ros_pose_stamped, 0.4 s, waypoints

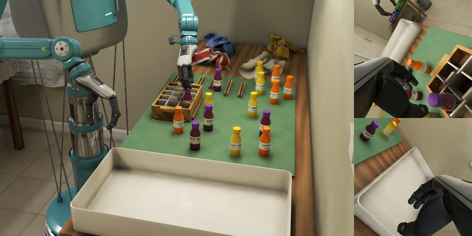R 463 -327 1001, 9 -24 -97, 94 35 0, 42, tips 15 18 124, 21 75 126, 4 75 126. L 417 165 948, 24 9 -97, -35 94 0, 42, tips 15 -18 124, 22 -76 126, 4 -75 125. Base. Camera 1270 -1045 1560, -53 71 -46, 80 60 0
right_pose: {position: {x: 0.4627, y: -0.3268, z: 1.0014}, orientation: {x: 0.567, y: 0.813, z: -0.075, w: 0.107}}
right_gripper: {position: 0.0419}
right_thumb: {thumb_x: 0.0153, thumb_y: 0.0183, thumb_z: 0.1245}
right_index: {index_x: 0.0211, index_y: 0.0749, index_z: 0.1257}
right_middle: {middle_x: 0.0042, middle_y: 0.0755, middle_z: 0.1256}
left_pose: {position: {x: 0.4168, y: 0.1650, z: 0.9483}, orientation: {x: -0.174, y: 0.976, z: 0.022, w: 0.126}}
left_gripper: {position: 0.0421}
left_thumb: {thumb_x: 0.0150, thumb_y: -0.0184, thumb_z: 0.1244}
left_index: {index_x: 0.0218, index_y: -0.0758, index_z: 0.1259}
left_middle: {middle_x: 0.0040, middle_y: -0.0753, middle_z: 0.1253}
base: {forward: 0.0000, left: 0.0000, turn_left: 0.000}

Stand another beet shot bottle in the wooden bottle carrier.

right_pose: {position: {x: 0.4632, y: -0.3269, z: 1.0013}, orientation: {x: 0.567, y: 0.813, z: -0.075, w: 0.107}}
right_gripper: {position: 0.0423}
right_thumb: {thumb_x: 0.0154, thumb_y: 0.0180, thumb_z: 0.1245}
right_index: {index_x: 0.0210, index_y: 0.0751, index_z: 0.1259}
right_middle: {middle_x: 0.0042, middle_y: 0.0757, middle_z: 0.1256}
left_pose: {position: {x: 0.5377, y: 0.1103, z: 0.9395}, orientation: {x: -0.175, y: 0.976, z: 0.019, w: 0.126}}
left_gripper: {position: 0.0422}
left_thumb: {thumb_x: 0.0151, thumb_y: -0.0177, thumb_z: 0.1245}
left_index: {index_x: 0.0208, index_y: -0.0757, index_z: 0.1259}
left_middle: {middle_x: 0.0041, middle_y: -0.0754, middle_z: 0.1259}
base: {forward: -0.0001, left: 0.0001, turn_left: 0.000}
